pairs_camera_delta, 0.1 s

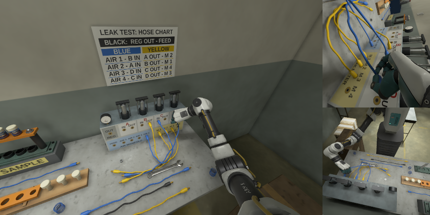R 93 92 777, -24 33 91, -93 21 -32, 0, tips 18 37 106, 20 53 108, 7 44 66, -10 40 59, -21 40 54. Base. Head -22 33. Camera 1498, 0 -83 -56

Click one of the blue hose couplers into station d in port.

position x=-1 y=-2 z=+3 thumb thumb_x=+1 thumb_y=+13 thumb_z=-7 index index_x=+2 index_y=-13 index_z=-8 middle middle_x=+0 middle_y=+0 middle_z=-3 ring ring_x=+0 ring_y=+1 ring_z=-2 little little_x=+0 little_y=+0 little_z=-1 | base forward=+0 left=+0 turn_left=+0.0
